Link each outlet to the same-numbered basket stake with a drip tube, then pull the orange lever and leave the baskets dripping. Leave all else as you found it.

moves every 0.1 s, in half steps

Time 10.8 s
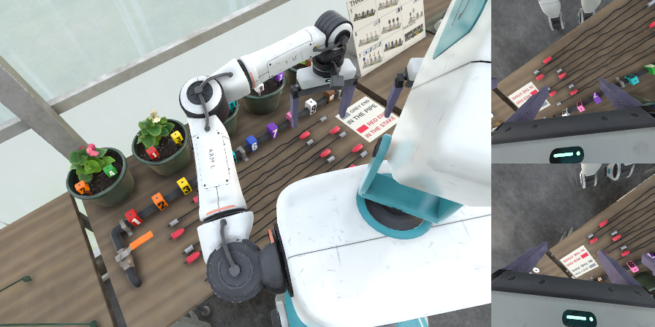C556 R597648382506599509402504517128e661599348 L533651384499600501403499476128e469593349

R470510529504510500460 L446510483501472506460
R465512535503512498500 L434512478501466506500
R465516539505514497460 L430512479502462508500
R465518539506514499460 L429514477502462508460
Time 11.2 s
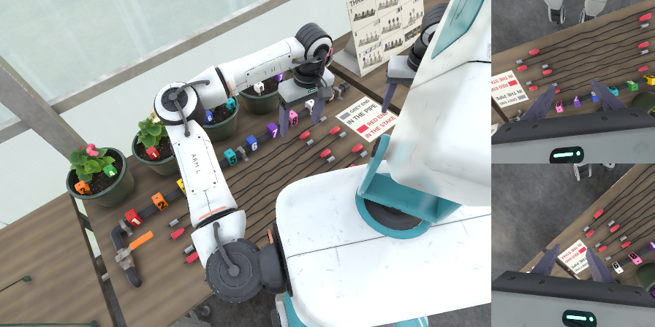C556 R590651390509599512404505526056e654597355 L518653380494600502413496452082e457593345

R464518537506514499460 L430514476502464508460
R464518537506514499478 L430516476501464506460
R464520537504514500500 L431518478501464506478
R467522538504516500500 L431518478501462509500
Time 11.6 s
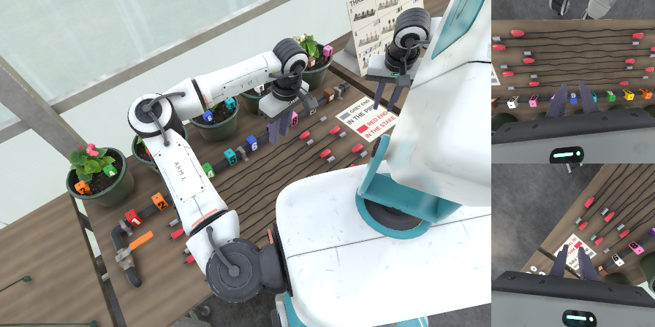C556 R582655399511598514407505537025e645597362 L503657375489599501430493429030e446593339

R468522537506516499500 L431518478501462509500
R466522536506514499500 L432518475502464508500
R466522536506514499500e458500522 L432520475502464508500
R467524535506514499500e458498520 L433520477502464508500
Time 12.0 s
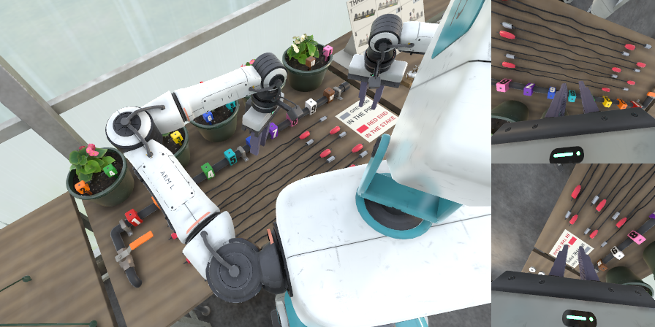C556 R575660407515598516412505548025e636598367 L488661370483598499453491412030e436594333

R467524535506514499500 L433522477502462508500
R467526535504514500500 L433522477502462508500
R467526535504514500500 L433524477502464508500
R467526535506514499500 L433524477502464508500e467508464
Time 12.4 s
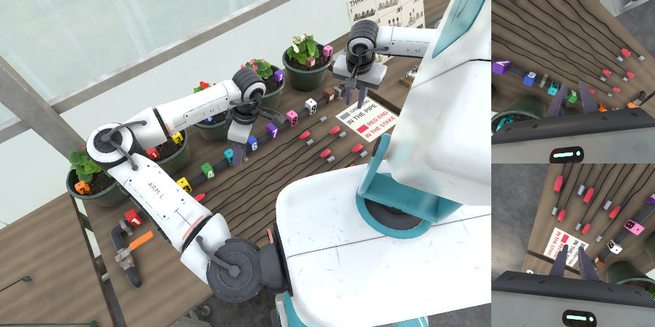C556 R567666414517597518418504558025e626599372 L473667364478597496480491402030e427597325

R468528533506514499500 L435526476502464508500e470508464
R469530534506514499500 L436526477502464508500e470512464
R471530533504514500500 L438528476501462506500
R470532532504514500500 L436530477502462508500
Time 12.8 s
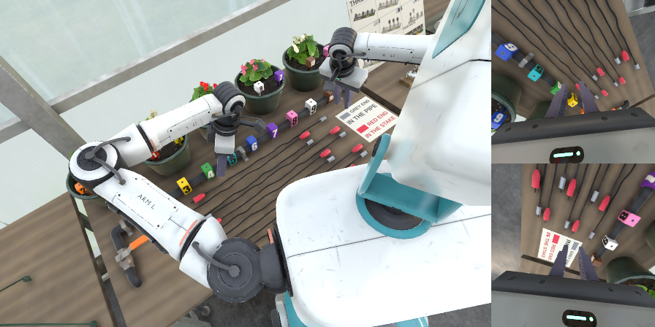C556 R561673422521596519425503567025e615602375 L459673359475596490510493401030e421600317

R470534532506514499500 L435530476502464508500
R471534531506514499500 L438532476502464508500
R473534530506514499500 L440536477502464508500
R473536530506514499500 L443536478502464508500
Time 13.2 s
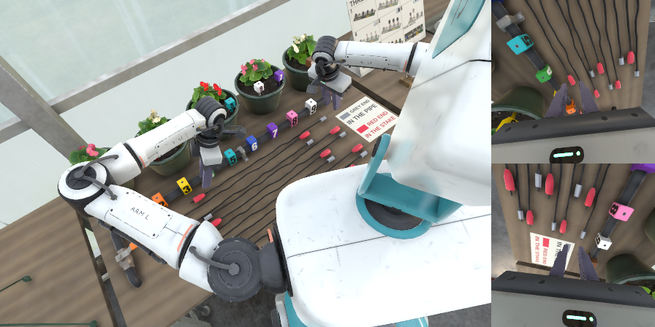C556 R554681429524595520433501575025e603607376 L445680354473595485537496407030e415604309

R476540526505514497500 L447538480502464508500
R480538521503512498500 L453540483504468507500
R486530515504510500500 L464534486503474505500
R491522512504506500500 L476526491502482503500
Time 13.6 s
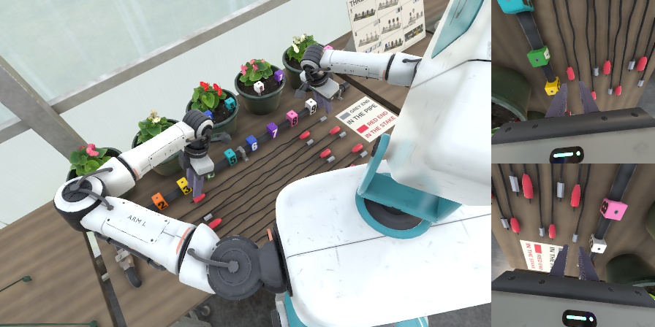C556 R551688433527594520440500580025e593612376 L436688351473594480557499418030e412609304

R495512507503504501500 L488514495501490502500
L497504499
hold
hold
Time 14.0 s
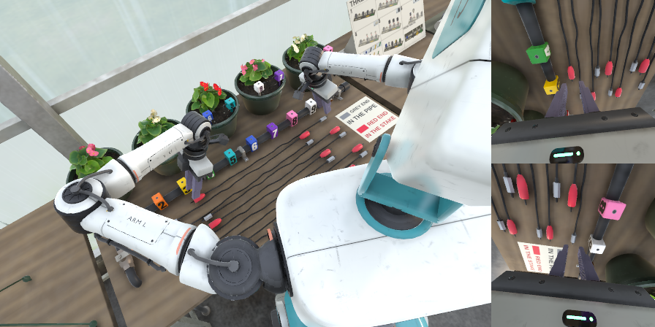C556 R550689433527594520441500581025e592614376 L435689350473594480559500420030e412609303

hold
R501528497 L500526507499502503500e505498513
R503554494499498498500 L500554512
R501562495 L499558510
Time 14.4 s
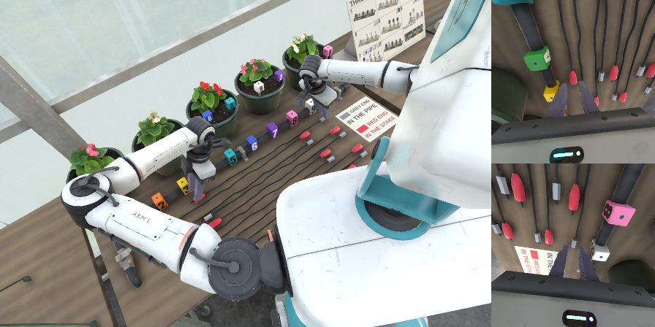C556 R551697433528594520441500580025e592617376 L435697352471594479559500419030e413610306

R499550498 L499550503
R499532498 L498532501
R500514500 L499514503
R500512500 L499512503
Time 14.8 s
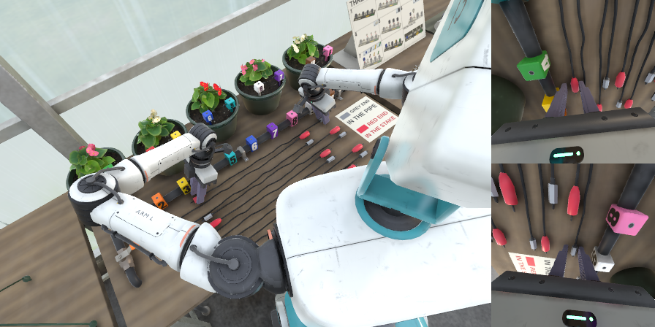C556 R550703432528594520441500580025e591621376 L435703352471594480559500419030e414613308

R500516500 L498516501
R500512500 L498512501
hold
R500512500498500501474 L500510500500500500470
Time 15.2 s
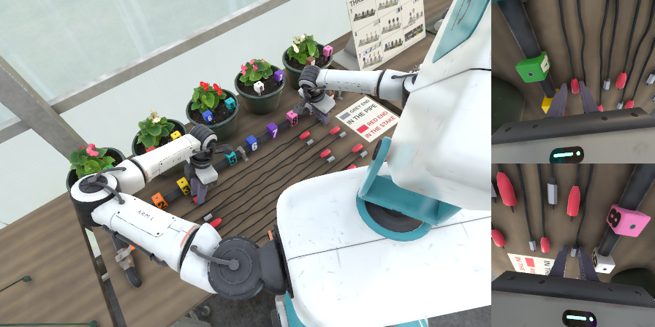C556 R550703432528594521441500580025e590622376 L435704352472594480559500419030e414613309

hold
hold
hold
hold
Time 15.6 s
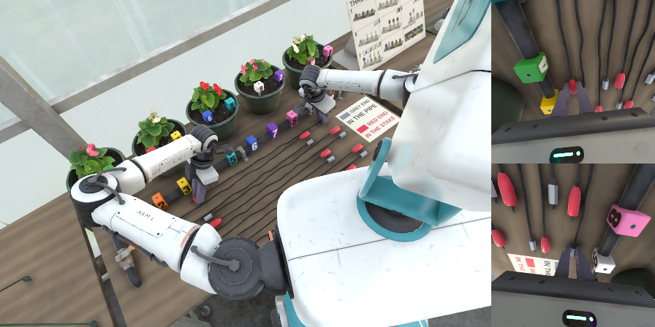C556 R551703432527594520441500580013e590622376 L435703352471594479559500419017e414613309

L496510505502500499500
hold
hold
R501494502500502507500 L505482509505500497500
